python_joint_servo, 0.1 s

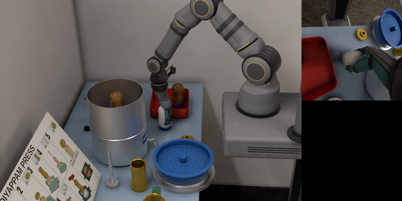R joints 26 41 3 108 2 35 -146, 407 -162 812, 27 -44 -85, -45 73 -52, 51, tips 13 34 105, 20 98 100, 4 96 105. Torso joints 582. Base. Camera 237 1311 1780, 12 -84 -53, -99 -11 -5
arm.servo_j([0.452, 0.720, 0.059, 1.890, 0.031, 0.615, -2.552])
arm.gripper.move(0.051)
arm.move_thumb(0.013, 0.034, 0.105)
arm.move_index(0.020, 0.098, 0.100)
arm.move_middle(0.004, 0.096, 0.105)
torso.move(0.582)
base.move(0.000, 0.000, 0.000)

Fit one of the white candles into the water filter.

arm.servo_j([0.450, 0.715, 0.058, 1.893, 0.029, 0.614, -2.550])
arm.gripper.move(0.036)
arm.move_thumb(0.013, 0.058, 0.095)
arm.move_index(0.019, 0.089, 0.105)
arm.move_middle(0.006, 0.081, 0.107)
